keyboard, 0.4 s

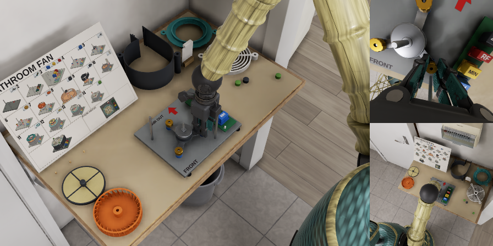R 60 1091 796, -1 100 0, 59 0 81, 21. Base. Camera 2008, 0 80 60, 100 0 0

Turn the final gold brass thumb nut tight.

> s1 e11 z15
